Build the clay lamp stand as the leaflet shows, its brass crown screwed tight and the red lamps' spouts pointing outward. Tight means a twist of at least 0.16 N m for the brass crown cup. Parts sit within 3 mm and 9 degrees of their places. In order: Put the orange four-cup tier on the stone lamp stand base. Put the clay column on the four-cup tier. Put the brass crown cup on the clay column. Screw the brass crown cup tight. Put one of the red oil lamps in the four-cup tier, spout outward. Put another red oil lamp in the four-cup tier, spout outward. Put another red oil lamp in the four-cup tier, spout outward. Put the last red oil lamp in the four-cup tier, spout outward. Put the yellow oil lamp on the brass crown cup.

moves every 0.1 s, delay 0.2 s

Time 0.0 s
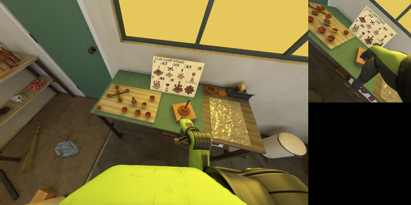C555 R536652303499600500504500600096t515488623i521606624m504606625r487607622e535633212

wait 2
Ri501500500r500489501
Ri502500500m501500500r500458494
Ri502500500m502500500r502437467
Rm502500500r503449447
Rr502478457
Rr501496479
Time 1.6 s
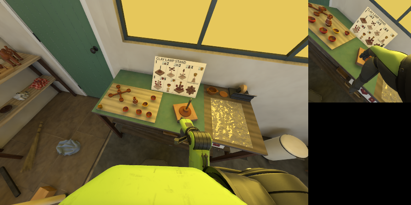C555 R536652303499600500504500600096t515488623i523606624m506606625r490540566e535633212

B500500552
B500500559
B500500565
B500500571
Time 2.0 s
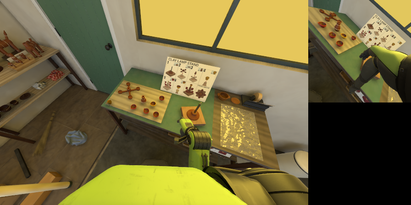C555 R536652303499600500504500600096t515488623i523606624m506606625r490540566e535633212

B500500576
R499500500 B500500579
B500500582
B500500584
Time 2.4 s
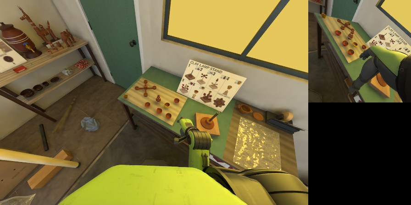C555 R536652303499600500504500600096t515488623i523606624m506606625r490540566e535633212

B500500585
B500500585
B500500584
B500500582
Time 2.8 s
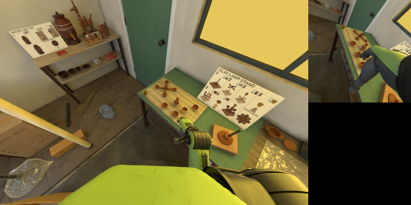C555 R536652303499600500504500600096t515488623i523606624m506606625r490540566e535633212

B500500578
B500500574
B500500570
B500500564
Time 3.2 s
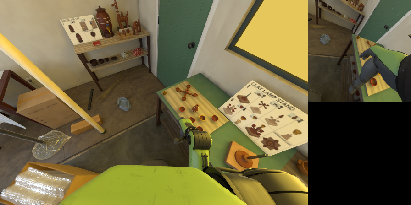C555 R536652303499600500504500600096t515488623i523606624m506606625r490540566e535633213

B500500557
B500500550
R500500499 B500500542
B500500534
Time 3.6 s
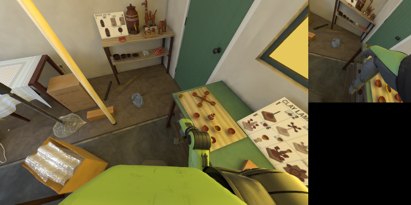C555 R536652303499600500504500600096t515488623i523606624m506606625r490540566e535633212

B500500525
B500500516
R501500500
B505500501
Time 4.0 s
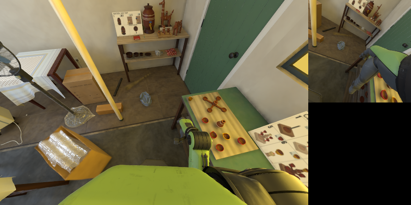C555 R536652303499600500504500600096t515488623i523606624m506606625r490540566e535633212

B515500500
B528500500
B539500499
B548500499
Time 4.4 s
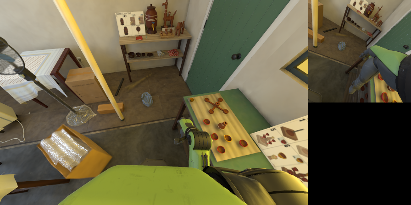C555 R536652303499600500504500600096t515488623i523606624m506606625r490540566e535633214

B556500500
B562500500
B566500500
B568500500
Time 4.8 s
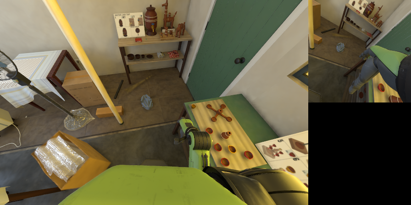C555 R536652303499600500504500600096t515488623i523606624m506606625r490540566e535633212

B567500500
B564500500
B559500500
B552500500
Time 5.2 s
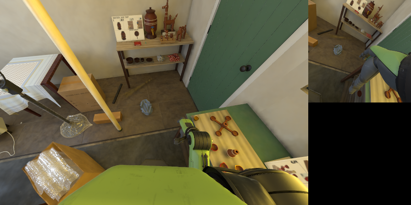C555 R536652302499600500504500600096t515488623i523606624m506606625r490540566e535633212

B542500500
B532500500
B520500500
B509500499
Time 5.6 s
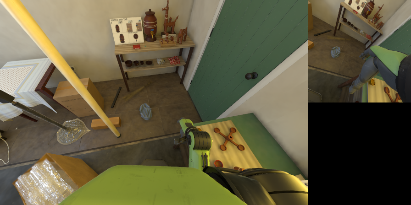C555 R536652302499600500504500600096t515488623i523606624m506606625r490540566e535633213

B501500489
B499500472
B499500454
R501500500 B500500445
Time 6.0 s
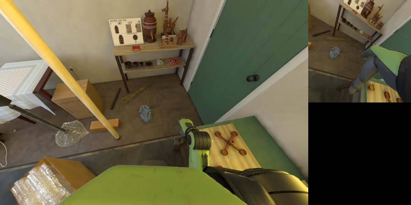C555 R536652302499600500504500600096t515488623i523606624m506606625r490540566e535633212

B500500446
B500500457
B500500476
hold
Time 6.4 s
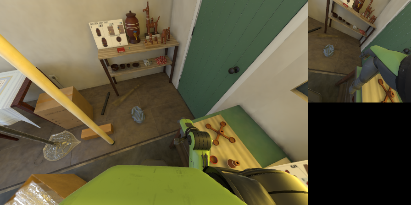C555 R536652302499600500504500600096t515488623i523606624m506606625r490540566e535633212

R499500501
hold
hold
hold
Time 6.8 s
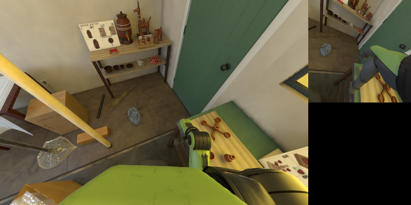C555 R536652303499600500504500600096t515488623i523606624m506606625r490540566e535633212

R502503500499503501500t500505501i500492501m500495500
R504507501497507503500t500512501i500485501m500488500
R508511503495512505500t500511501i501486501m500488500
R512514504494516507500t500513500i501489500m500488500
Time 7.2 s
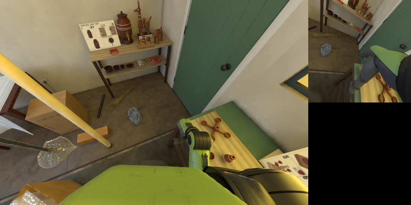C555 R536652303498600499505501600096t515489623i523603625m506605625r490540566e536633212

R518517505493522507500t500512500i500489500m500488500
R523519506493526508500t500512500i500491500m500488500
R528518507494529507500t500506500i500496500m500495500
R530517507495530506500t500504500i500498500m500496500
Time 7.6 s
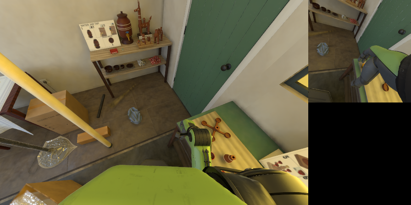C555 R540658304488599492527511596067t515505624i524586626m506589625r490540566e543634215

R533515507496530504500t500503500i500498500
R535512508497530503500t500510499i499494499m500494499r500501498
R537510508498530501500t500502500i500498500m500498500r500501500
R539508507499530500500t500498500i500502500r500500501
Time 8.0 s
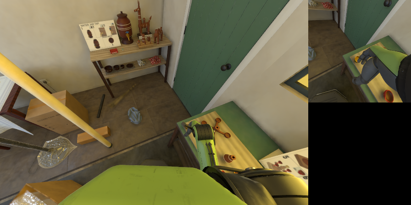C555 R552665306476597493563522575054t515512624i524580626m506582625r490540566e556633220

R541506506501531499500m500502500
R542504506502531498500i500502500
R544501506503530497500
R545499505504530497500
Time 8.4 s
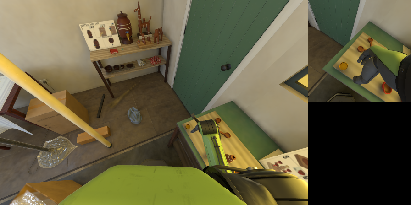C555 R568669310473596503589524540051t515514624i524580625m506580625r490540566e567631225

R546497504505530496500
R546495503506529495500
R544493502507528494500
R541492501507525494500
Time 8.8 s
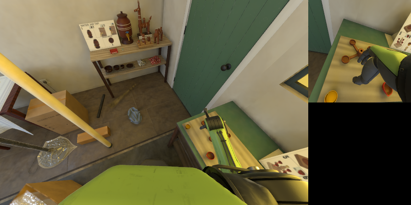C555 R586669312482597518598519499052t515513624i524580625m506581625r490540566e577627230

R532492500505520495500
R523493499504514496500
R515496499503509497500
R510497499502506498500
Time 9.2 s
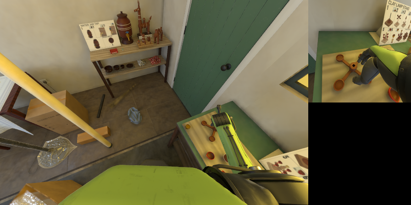C555 R603667314498595531593513466052t515513624i524580625m506581625r490540566e584623234

R506498499501504499500
R504498500
R503499500500501499500
hold
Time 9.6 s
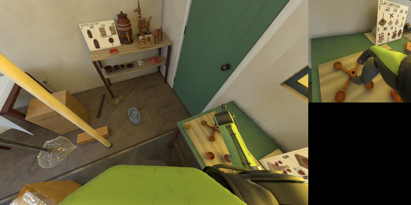C555 R608665313504594534589512457052t515513624i524580625m506581625r490540566e586621234

hold
hold
R501506504501501501500t500503500i500499500m500499500
R502514507501501502500t500509500i500496500m500497500r500500498
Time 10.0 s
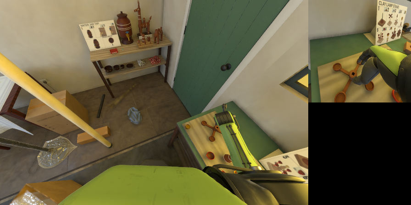C555 R609665313505594534589511456052t515513624i524580625m506581625r490540566e587621234

R502522508501499503500t500503500i500499500m500499500r500500499
R501526506501498503500t500508499i500495499m500496499r500500498
R501523502500498503500t500497500i500501500m500500501r500500501
R500518500500498502500i500501500
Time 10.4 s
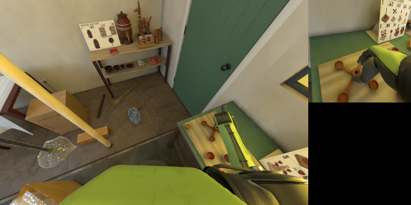C555 R610672316502594535589515456045t515518624i524578625m506579625r490540565e585622236

R500513500500498501500m500501501
R500509500
R500506500500499500500
R500504500
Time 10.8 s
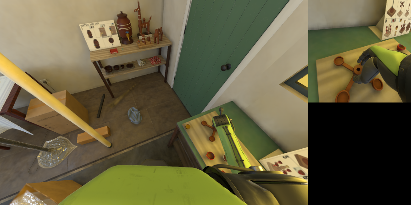C555 R610679316498594535589517458047t515516624i524578625m506579626r490540566e583624236

hold
R500501499500500500500
R499501500
hold
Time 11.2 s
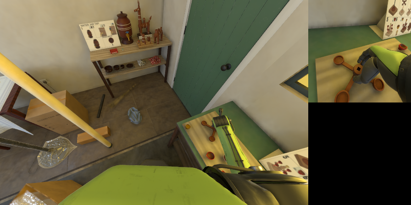C555 R610681316498594535590517459047t515516624i524578625m506578626r490540566e582624236

R500500500
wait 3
Rt500505500i500495500m500494500
hold
Rt500505500i500495500m500494500
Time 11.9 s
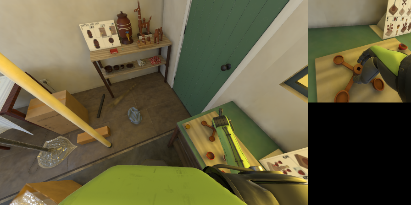C555 R610681316498594535590518459047t515516624i524578625m506578626r490540566e582624236

Rt500504500i500495500m500494500
Rt500504500i500495500m500494500
Rt500504500i500495500m500494500
Rt500499500i500495500m500497500
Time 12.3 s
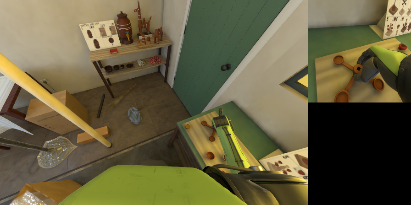C555 R610681316498594535590518459034t515522624i524571625m506570626r490540566e582624236

Ri500495500m500499499
Ri500495500
Rt500507499i500499500m500496499
Rt501516497i499497499m500493498r500500497
Rt501518496i499495498m500491497
R499497500i499494498r500500497
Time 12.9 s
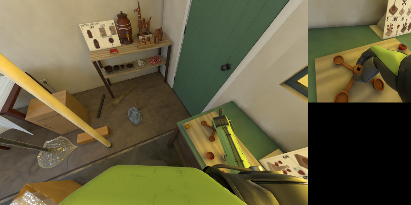C555 R610681316498594535590517459030t515521624i524566626m506567625r490540566e582624236

R500491500500500499500t501517496i499493498m500490497r500500497
R498483502
R495475505500500498500t501518496i499492498m500489496r500500497
R487473514499495500500t502519495i499491497r500501497
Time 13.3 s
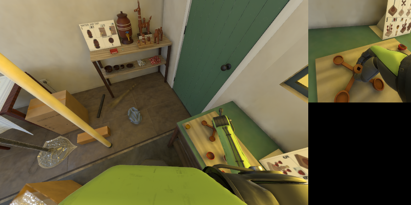C555 R610680316498594535590517459028t515524624i524566625m506567626r490540562e583624236

R474477529497487504500t502521494i499490497m499488495
R463482541497481506500t502522494m499487495r500501497
R459483546497479507500
R458481546498477506500r500501498
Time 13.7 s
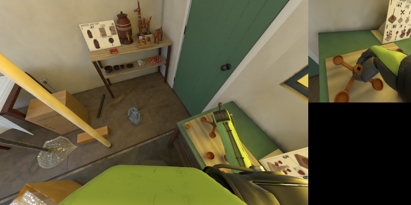C555 R605670322495594533593517466027t515524624i524566625m506567626r490541559e582624241

R458479544499476505500
R458476543500476505500
R457474542501476504500
R457472541501475503500
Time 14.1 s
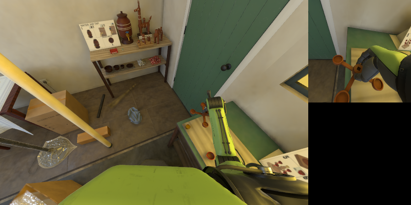C555 R587662341477594525597525497027t515524624i524566625m506566626r490542556e572627257

R457469539502475502500
R457466537503475501500
R457464534504474500500
R457462532505474499500
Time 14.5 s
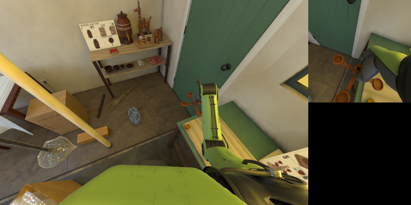C555 R569650358465593515590529532027t515524624i524566625m506566626r490542556e561625273

R458460530505475498500
R461462527505477497500
R467466521505480497500
R475474515504485498500
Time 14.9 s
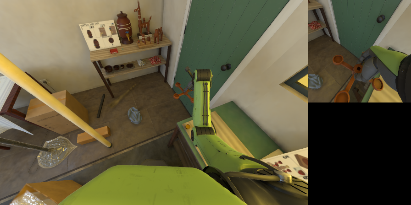C555 R552635372463593507573525564027t515524624i524566625m506566626r490542556e550619287

R482481509503490499500
R489488505502494499500
hold
hold
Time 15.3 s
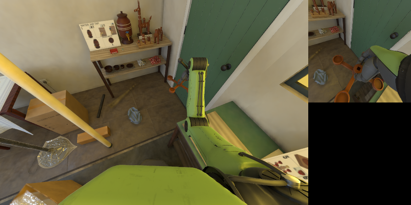C555 R541624379465594503556518581027t515524624i524566625m506566626r490542556e544614294

hold
R499499500 B500500498
B500500493
B500500486
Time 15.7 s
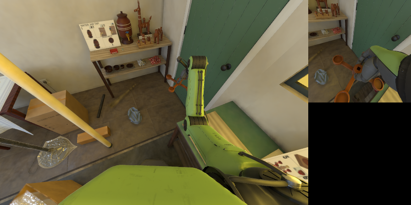C555 R540623379465594503555517582027t515524624i524566625m506566626r490542556e543613295

B500500479
R501499499 B500500472
B500500465
B500500458
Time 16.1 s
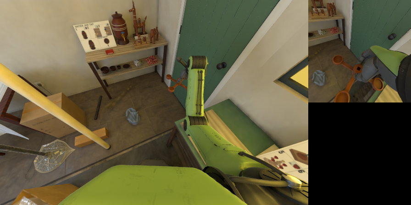C555 R540623379465594503555517582027t515524624i524566625m506566626r490542556e542613296

R500499499 B500500452
B500500446
B500500440
R501499499 B500500435
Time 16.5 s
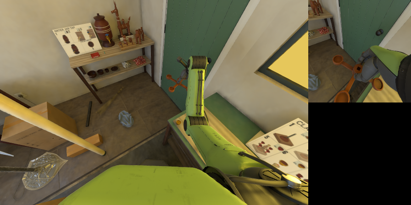C555 R540623379465594503555517582027t515524624i524566625m506566626r490542556e542613296

B500500431
B500500427
B500500423
B500500419
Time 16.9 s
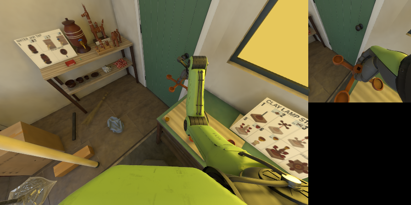C555 R541623379466594503555517582027t515524624i524566625m506566626r490542556e541613296

B500500417
B500500415
B500500414
B500500413
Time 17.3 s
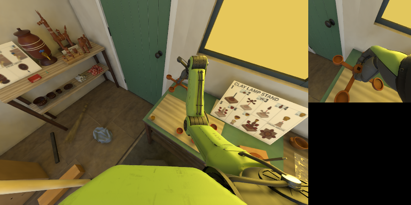C555 R541623379466594503555517582027t515524624i524566625m506566626r490542556e541613296

B500500413
Rt502521494i498490497m500487494r500501500 B500500413
B500500414
B500500415
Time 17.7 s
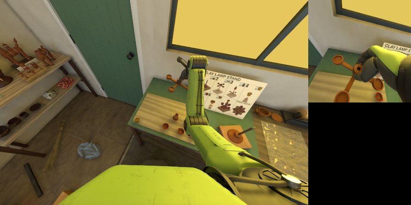C555 R541623379466594503555517582027t515524624i524566625m506566626r490542556e541613296

B500500418
B500500421
B500500425
B500500429
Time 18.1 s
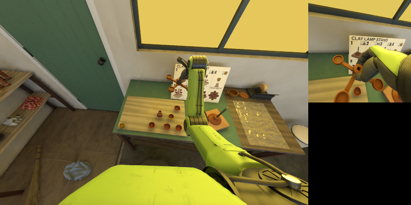C555 R541623379465594503555517582027t515524624i524566625m506566625r490543556e543613295

B500500433
B500500438
B500500443
B500500450
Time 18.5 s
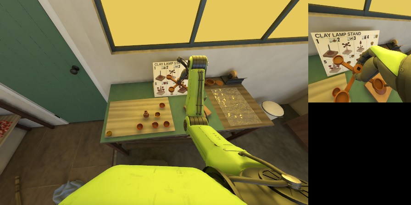C555 R541623379465594503555517582027t515524624i524566625m506566625r490543556e541613296

R499499500 B500500456
B500500462
B500500469
B500500476
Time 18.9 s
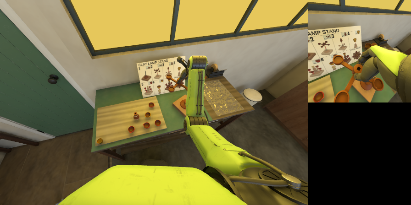C555 R540623379465594503555517582027t515524624i524566625m506566625r490543556e542613296

B500500483
R499499500 B500500490
hold
hold
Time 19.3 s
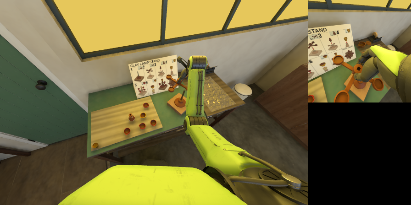C555 R540623379465594503555517582027t515524624i524566625m506566625r490543556e543613295

R499499500
hold
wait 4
R505502498500502500500
R512505495500503499500
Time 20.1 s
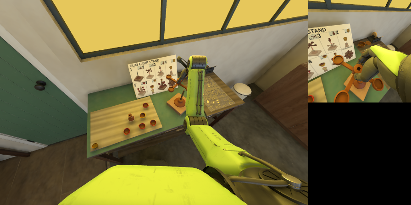C555 R540623379465594503555517582027t515524624i524566625m506566625r490543556e543613295

R519508493501504498500
R522509491501505498500
R520509492500505498500
R515509494500504498500
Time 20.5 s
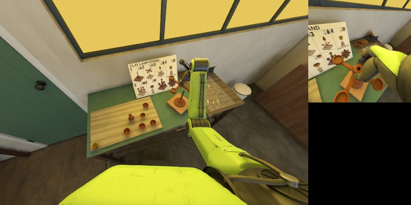C555 R546625377467594506559516579027t515524624i524566625m506566625r490543556e546615293

R509507496
R506506497500502499500
R504504499
R502503499
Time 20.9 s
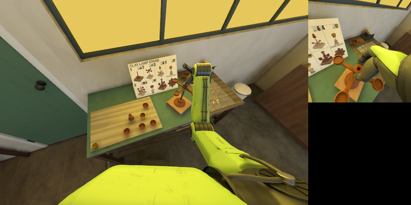C555 R551629375470595507563514576027t515524624i524566625m506566625r490543556e550618289

hold
R500501500
hold
hold
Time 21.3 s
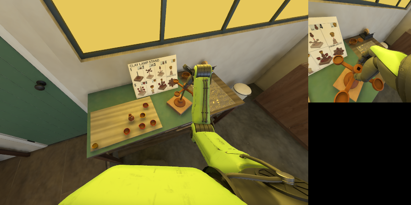C555 R552631375470595507564514576027t515524624i524566625m506566625r490543556e550618288

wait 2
R499500500
R499502500
R499504500
R500504499
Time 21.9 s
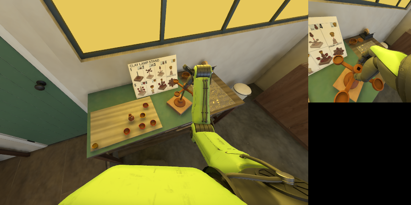C555 R552631375470595507564514576027t515524624i524566625m506566625r490543556e550618288

R500505499
R500505500
R499505500
R499505500
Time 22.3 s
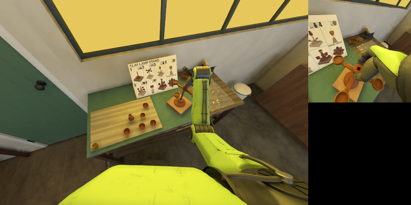C555 R552634375470595507564514576027t515524624i524566625m506566625r490543556e550619287

R500505500500500500500
R500505500
R500505500
R500504499
